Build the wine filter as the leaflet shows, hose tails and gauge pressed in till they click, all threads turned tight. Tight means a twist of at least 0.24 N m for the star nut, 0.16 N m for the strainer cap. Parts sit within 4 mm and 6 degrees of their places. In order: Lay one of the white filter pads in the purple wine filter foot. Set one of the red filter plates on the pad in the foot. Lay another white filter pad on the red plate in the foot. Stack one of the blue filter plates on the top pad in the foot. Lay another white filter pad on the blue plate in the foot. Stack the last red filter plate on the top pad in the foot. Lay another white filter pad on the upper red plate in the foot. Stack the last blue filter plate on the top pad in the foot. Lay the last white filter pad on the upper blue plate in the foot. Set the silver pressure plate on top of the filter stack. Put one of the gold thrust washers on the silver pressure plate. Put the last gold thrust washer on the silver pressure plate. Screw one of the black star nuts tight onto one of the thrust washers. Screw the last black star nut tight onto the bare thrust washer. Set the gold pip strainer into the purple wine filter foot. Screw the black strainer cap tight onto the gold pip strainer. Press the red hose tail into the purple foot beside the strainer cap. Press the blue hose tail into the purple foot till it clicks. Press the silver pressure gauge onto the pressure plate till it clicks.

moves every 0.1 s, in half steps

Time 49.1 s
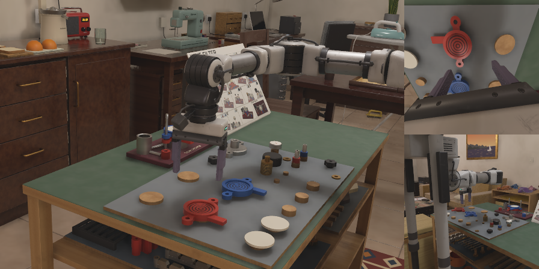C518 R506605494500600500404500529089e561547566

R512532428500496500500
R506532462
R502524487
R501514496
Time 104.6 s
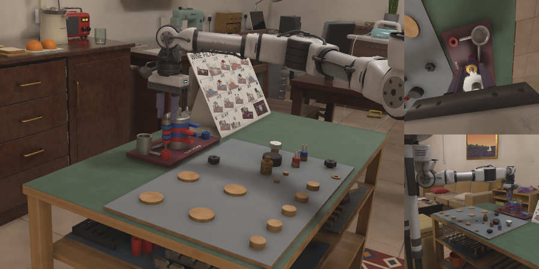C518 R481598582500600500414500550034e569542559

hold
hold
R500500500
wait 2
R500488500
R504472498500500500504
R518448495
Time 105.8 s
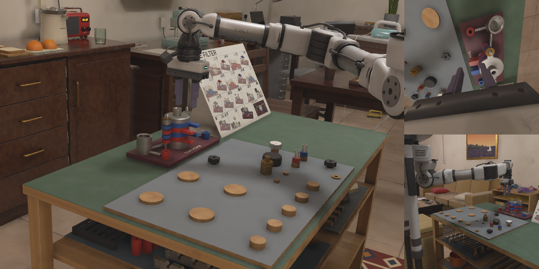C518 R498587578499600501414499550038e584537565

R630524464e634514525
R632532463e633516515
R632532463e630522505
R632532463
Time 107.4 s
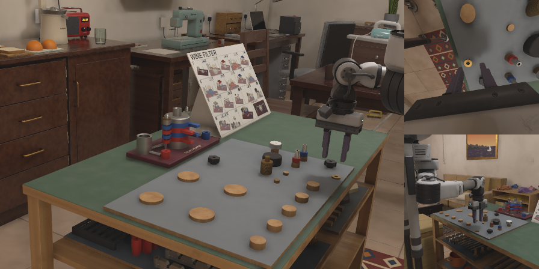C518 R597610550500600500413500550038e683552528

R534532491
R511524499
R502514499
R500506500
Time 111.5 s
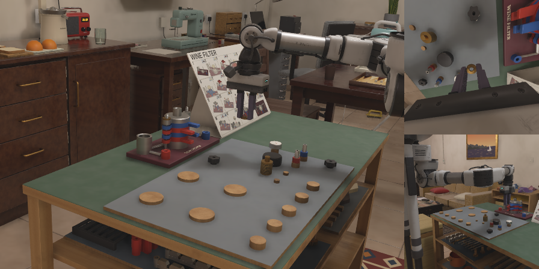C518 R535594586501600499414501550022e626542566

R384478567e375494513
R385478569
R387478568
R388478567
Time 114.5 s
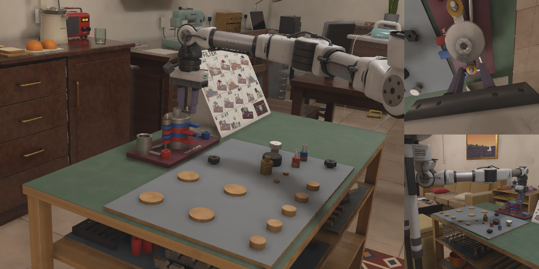C518 R495599606500600500413500550034e575543562

R501472497500498500512
R507448487500492500500
R515438469500480500500
R533458439500460500500
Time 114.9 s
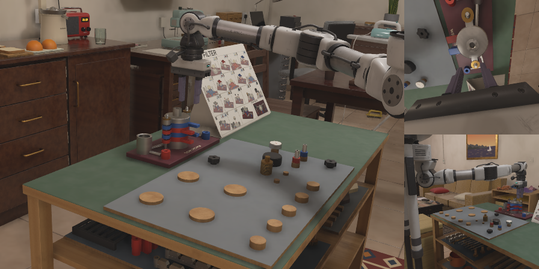C518 R497588602499600500409499542046e578539563

R546496409499440498500
R559530391499428498500
R560546384499424498500
R561554385499424498500
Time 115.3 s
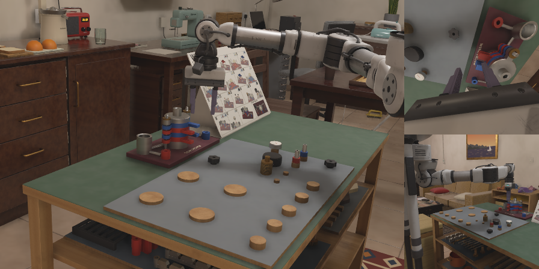C518 R508594581500600501400500495046e596540567

R556560393497430499500e566540508
R545568414497444499500
R529576441497460499500
R514568467499478498500
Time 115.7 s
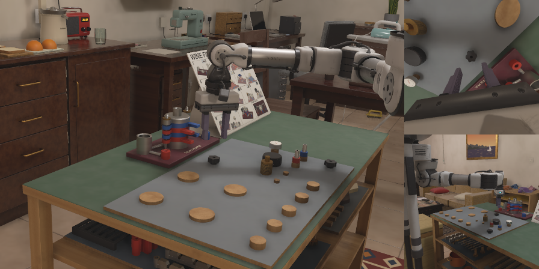C518 R516607565500600500408500460046e607548568

R507552487
R501530497
R500516500498500501500
R500508500
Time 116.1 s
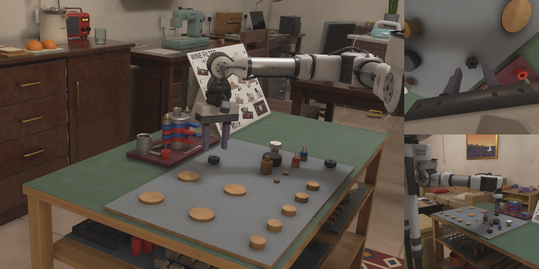C518 R517613564500600500409500459046e607551568

hold
hold
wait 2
R499508498
R498518496
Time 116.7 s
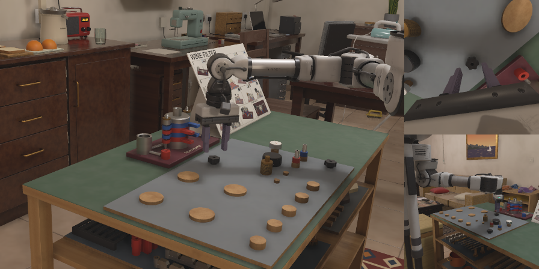C518 R517614564500600500409500459046e607552568

R500530496
R498534496
R499532498
R499524498
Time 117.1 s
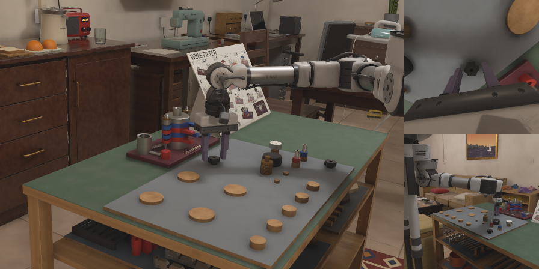C518 R516620564500600500409500459046e607555568

R500514500
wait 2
R500500500500500500460
R500500500500500500460
R500500500500500500460
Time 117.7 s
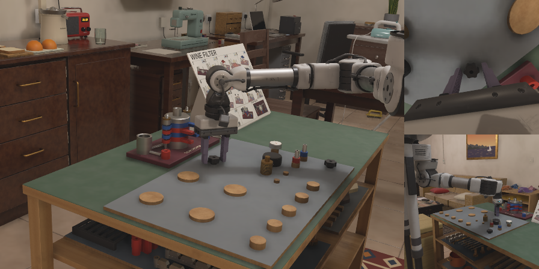C518 R516622564500600500409500459046e607556568

hold
R500500500500500500465
hold
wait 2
R500488500
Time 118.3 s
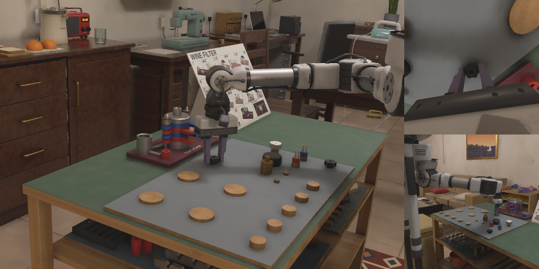C518 R516622564500600500409500459032e607556568

R496474502500498500500
R484454509500492500500
R470440516500484500500
R447430529500472500500e447470499
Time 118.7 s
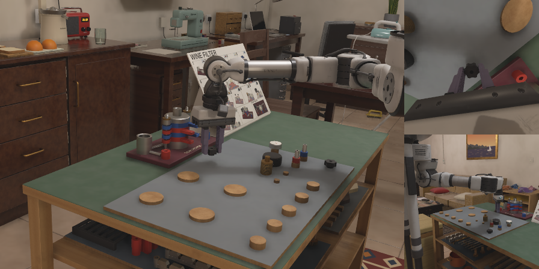C518 R513614565500600500411500454032e604551568

R428426539500460500500
R411426546500452500500
R406424549501450502500
R406428549501450502500
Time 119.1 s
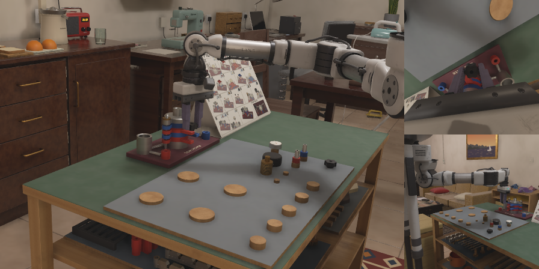C518 R497599574500600499429500429032e588544566

R410432548503452501500
R423446542503458501500
R438462533503466501500
R461488521500478500500
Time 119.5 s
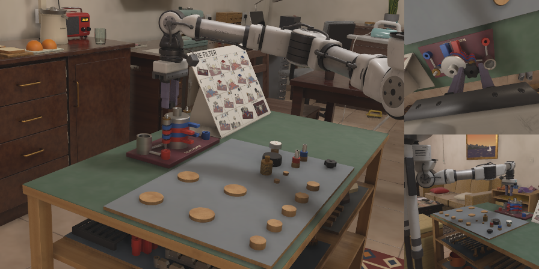C518 R482588582500600500453500412032e569538559

R480510513
R494518506
R499514503503500501500
hold
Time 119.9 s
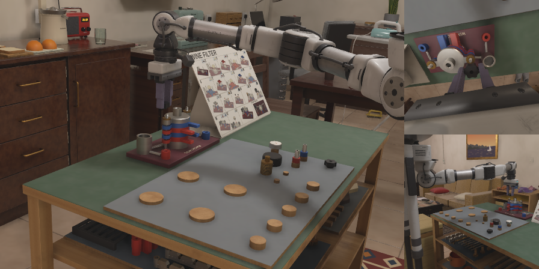C518 R479590583500600500457500410032e565539557

hold
hold
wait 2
R507506496
R512512493
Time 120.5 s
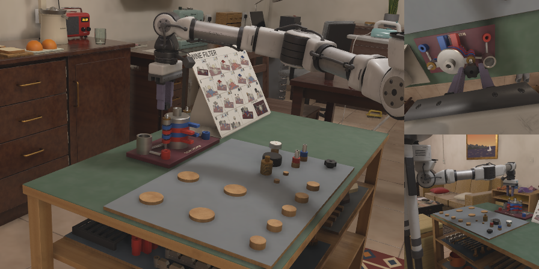C518 R480591583500600501457500410032e566539558

R513518495
R509518495
R504520498
R502516499
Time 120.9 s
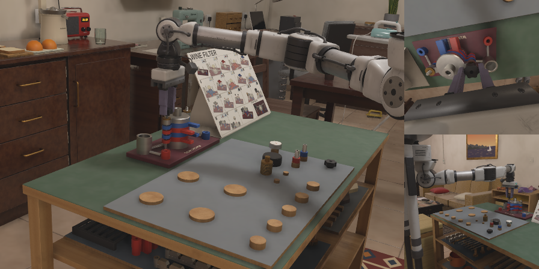C518 R481594582500600500457500410032e569541559

R500510500
R500504500
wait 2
R500504500500544500500
R500504500500590500500
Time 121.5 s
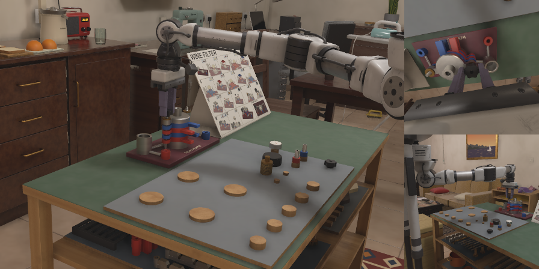C518 R481595582500600500449500414032e569541559

R500504500500618500500
R500504500500620500500
R500504500500622500500
R500504500501622502500
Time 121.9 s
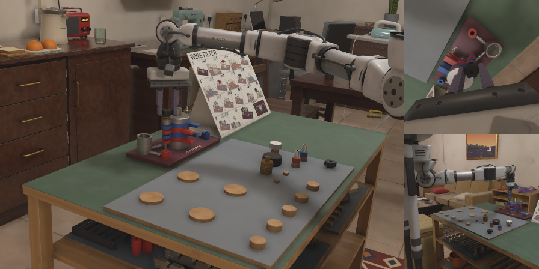C518 R481595582500600500403500477032e569541559

R500504500501622502500
R500504500500620500500e504506500
R500504500500620500500
R500504500501622502500
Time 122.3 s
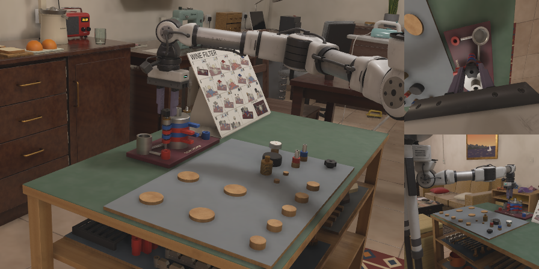C518 R481595582500600500417500556032e569541559

R500504500501622502500
R500504500500622500500
R500504500500620500500
R500504500500620500500
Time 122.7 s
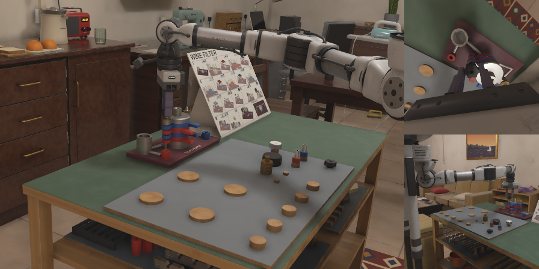C518 R481595582500600500485500599032e569541559

R500504500500620500500
R500504500500622500500e503504501
R500504500502622499500
R500504500502622499500
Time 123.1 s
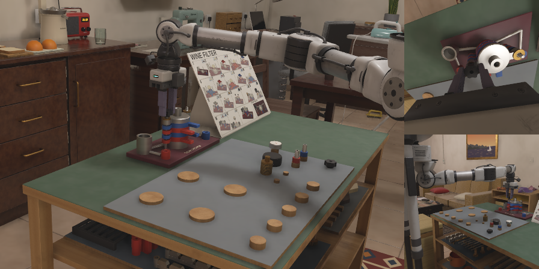C518 R481595582500600500563500578032e569541559

R500504500500620500500
R500504500500620500500
R500504500500622500500
R500504500500622500500e503506501
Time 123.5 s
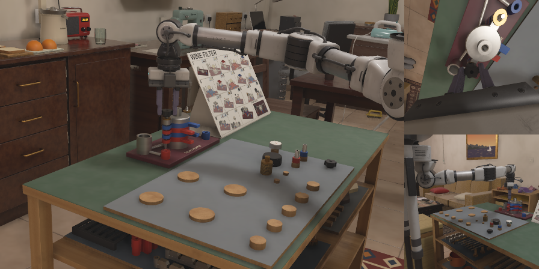C518 R481595582500600500600500507032e569541559

R500504500500622500500
R500504500500620500500
R500504500500620500500
R500504500500620500500
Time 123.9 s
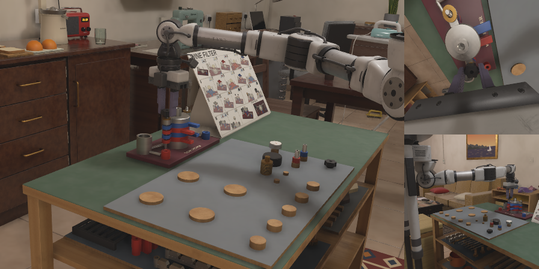C518 R481595582500600500573500432032e569541559

R500504500500622500500
R500504500500614500500
R500504500500576500500
hold
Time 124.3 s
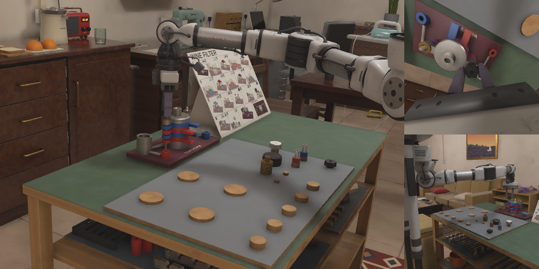C518 R481595582500600500510500401032e569540559

R500504500500508500500
hold
hold
hold
R500500500
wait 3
R500500500500500500510
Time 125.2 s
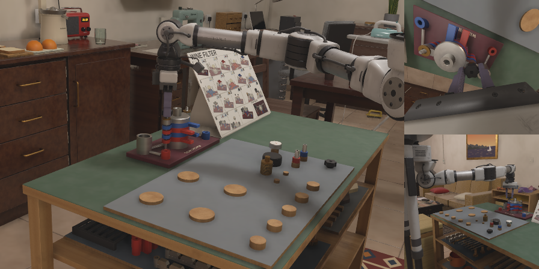C518 R481595582500600500507500400032e569540559

hold
hold
hold
hold
hold
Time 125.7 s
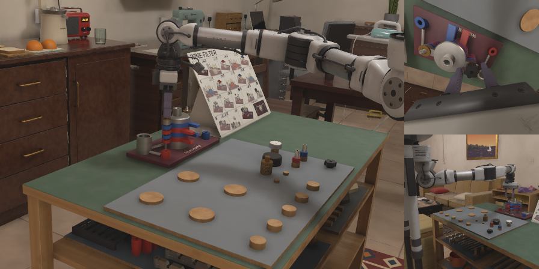C518 R482595582500600500507500400042e569540559

R500502500500482500500
R500502500500440500500
R500502500500402500500
R500502500500384500500
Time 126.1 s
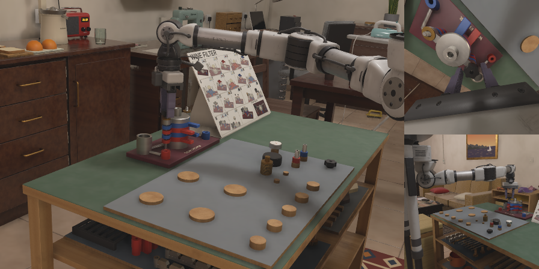C518 R481595582500600500550500414042e569540559

R500502500500380500500
R500500500500378500500
R500500500500378500500
R500500500502380499500
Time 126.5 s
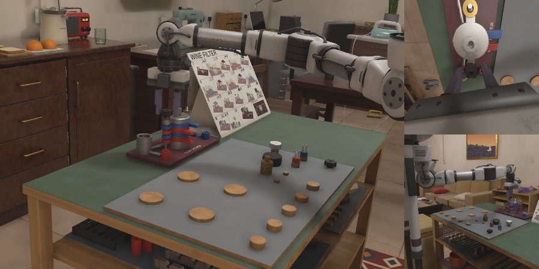C518 R482595582500600500598500479042e569541559

R500500500502380499500
R500500500500380500500
R500500500500378500500
R500500500500378500500
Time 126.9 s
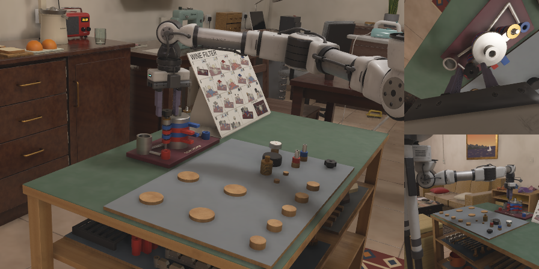C518 R482595582500600500581500558042e569541559

R500500500500380500500
R500500500500380500500
R500500500500380500500
R500500500500378500500
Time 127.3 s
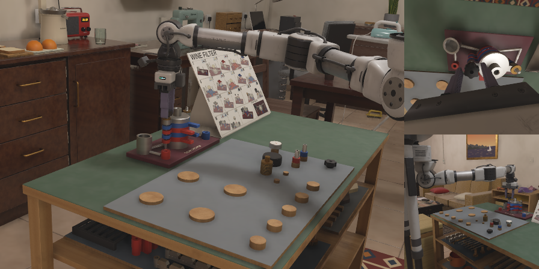C518 R482595582500600500512500599042e569541559

R500500500500380500500
R500500500500380500500
R500500500500380500500
R500500500500378500500
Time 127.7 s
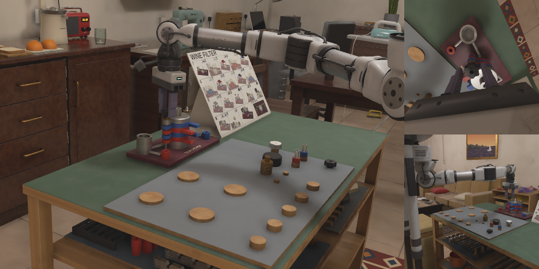C518 R482595582500600500435500576042e569541559

R500502500500378500500
R500500500500380500500
R500500500502380499500
R500500500502380499500
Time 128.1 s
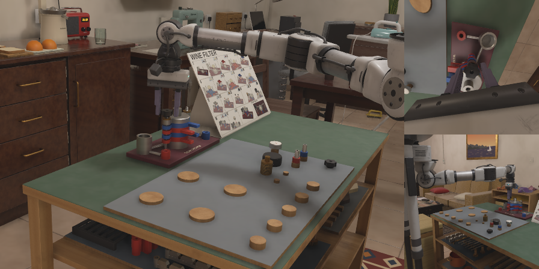C518 R481595582500600500400500502042e569541559

R500500500500378500500
R500500500499380498500
R500500500499380498500
R500500500500380500500
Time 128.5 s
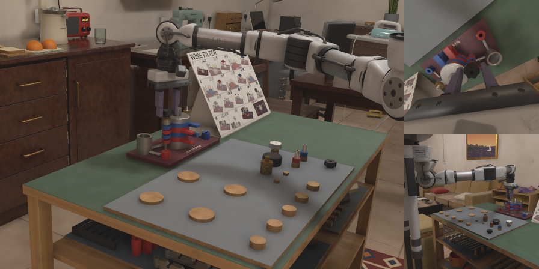C518 R481595582500600500431500428042e569541559

R500500500500396500500
R500500500500438500500
hold
hold
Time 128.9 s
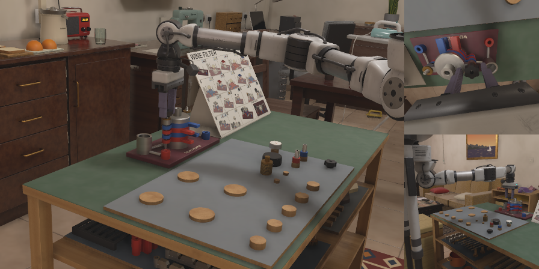C518 R481595582500600500462500407042e569541559

R500500500500500500460
R500500500500500500460
R500500500500500500460
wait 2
R500500500500500500490
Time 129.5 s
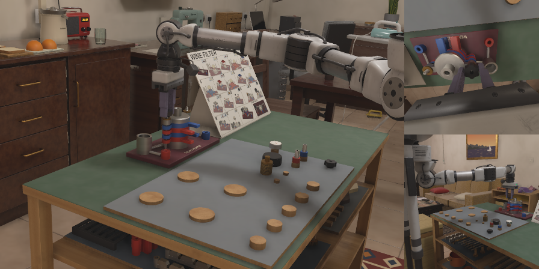C518 R481595582500600500462500407032e569541559

R500500500500518500490
R500500500500560500490
R500500500500600500500e500506500
R500500500500618500500
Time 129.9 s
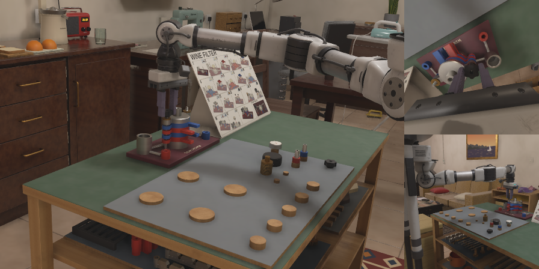C518 R481595582500600500425500434032e569541559

R500500500500620500500
R500500500500620500500
R500500500500620500500
R500500500500622500500
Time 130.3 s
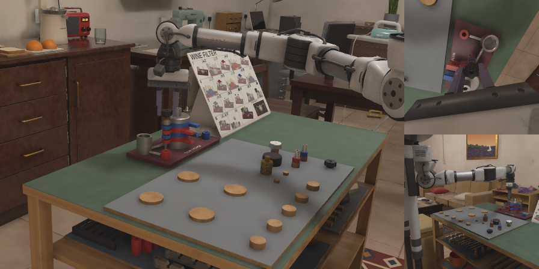C518 R481595582500600500401500511032e569542559

R500500500500622500500
R500500500500622500500
R500500500500620500500
R500500500500620500500
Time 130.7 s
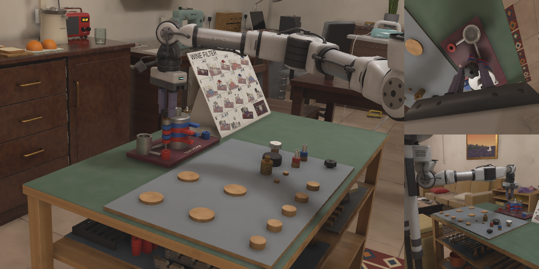C518 R481595582500600500441500581032e569541559

R500500500500620500500
R500500500500622500500e498506501
R500500500500622500500
R500500500500622500500
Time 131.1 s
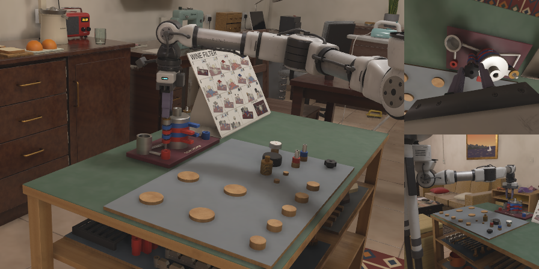C518 R481595582500600500520500598032e569542559

R500500500500620500500
R500500500500620500500
R500500500500620500500
R500500500500622500500
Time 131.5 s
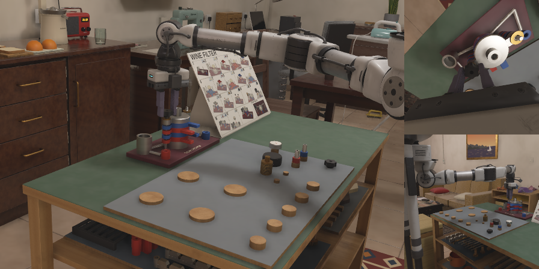C518 R481596582500600500586500551032e569541559

R500500500500622500500
R500500500500622500500
R500500500500620500500
R500500500500620500500
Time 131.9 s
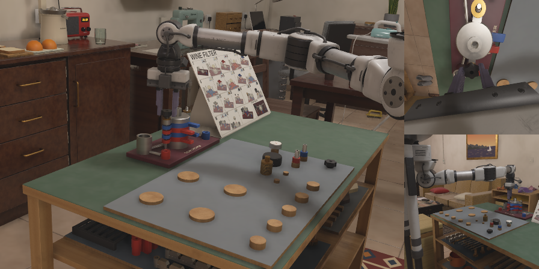C518 R481596582500600500596500471032e569541559

R500500500500622500500
R500500500500622500500
R500500500500622500500
R500500500500620500500e500508500
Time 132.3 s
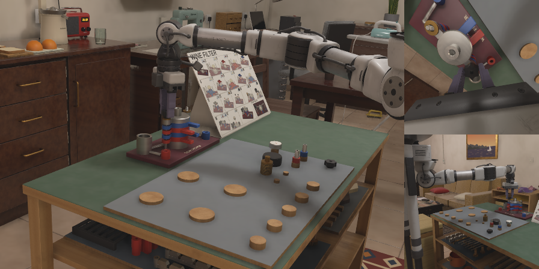C518 R481596582500600500542500409032e569540559

R500500500500604500500
R500500500500562500500
hold
hold
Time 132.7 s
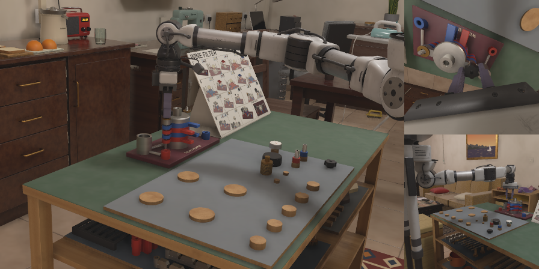C518 R481596582500600500506500400032e569541559

hold
R500500500500500500510
hold
hold
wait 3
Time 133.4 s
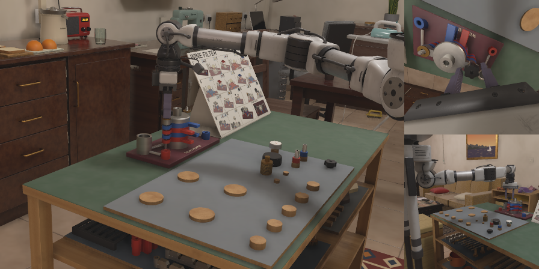C518 R481596582500600500506500400042e569541559

R500500500500482500500
R500500500500440500500
R500500500500400500500
R500500500500382500500
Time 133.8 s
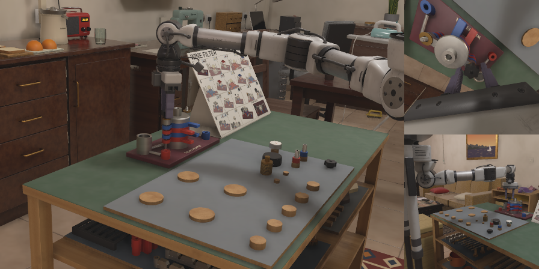C518 R481596582500600500541500409042e569541559

R500500500500380500500
R500500500500380500500
R500500500500380500500
R500500500500378500500
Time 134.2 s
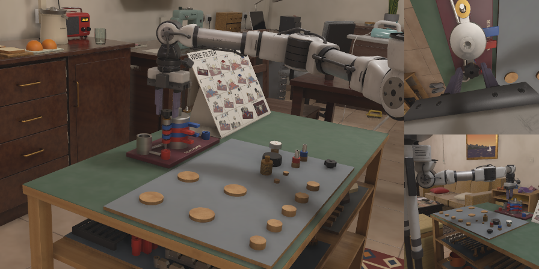C518 R481596582500600500595500468042e569541559

R500500500500378500500
R500500500500378500500
R500500500502380499500
R500500500500380500500
